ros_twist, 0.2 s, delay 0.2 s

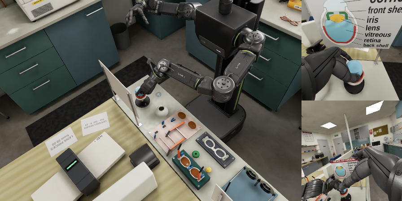R 439 -225 358, 34 84 -42, 90 -17 39, 81, tips 13 -10 103, 18 89 104, 3 90 105, -11 90 102, -24 88 86. L 604 -51 108, 26 -56 -79, -91 -42 0, 30, tips 12 -11 105, 13 -68 105, 5 -38 52, -9 -36 47, -18 -35 43. Base. Camera 924 672 1021, -28 -54 -79, -79 59 -13

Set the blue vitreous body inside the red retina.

right_twist: {linear: {x: 0.000, y: 0.000, z: 0.000}, angular: {x: 0.00, y: 0.00, z: 0.00}}
right_gripper: {position: 0.081}
right_thumb: {thumb_x: 0.000, thumb_y: 0.000, thumb_z: 0.000}
right_index: {index_x: 0.000, index_y: 0.000, index_z: 0.000}
right_middle: {middle_x: 0.000, middle_y: 0.000, middle_z: 0.000}
right_ring: {ring_x: 0.000, ring_y: 0.000, ring_z: 0.000}
right_little: {little_x: 0.000, little_y: 0.000, little_z: 0.000}
left_twist: {linear: {x: 0.000, y: -0.001, z: -0.014}, angular: {x: 0.00, y: 0.00, z: 0.00}}
left_gripper: {position: 0.014}
left_thumb: {thumb_x: 0.000, thumb_y: 0.000, thumb_z: 0.000}
left_index: {index_x: 0.000, index_y: 0.000, index_z: 0.000}
left_middle: {middle_x: 0.000, middle_y: 0.000, middle_z: 0.000}
left_ring: {ring_x: 0.000, ring_y: 0.000, ring_z: 0.000}
left_little: {little_x: 0.000, little_y: 0.000, little_z: 0.000}
cmd_vel: {linear: {x: 0.000, y: 0.000}, angular: {z: 0.00}}
